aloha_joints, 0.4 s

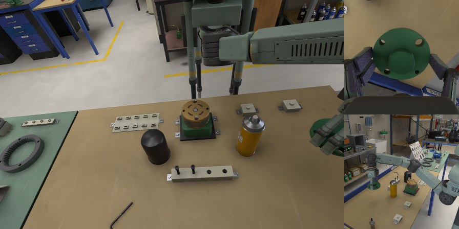R joints 1 118 -86 61 -67 106 25, 722 326 192, 1 0 -100, -63 77 0, 103. Torso joints 553. Base. Camera 1030 45 600, -61 -26 -75, -22 96 -15
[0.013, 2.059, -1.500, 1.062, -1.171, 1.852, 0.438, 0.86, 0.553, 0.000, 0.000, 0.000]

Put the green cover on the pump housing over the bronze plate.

[0.328, 2.144, -1.318, 1.295, -1.057, 1.926, 0.369, 0.75, 0.553, 0.000, 0.000, 0.000]
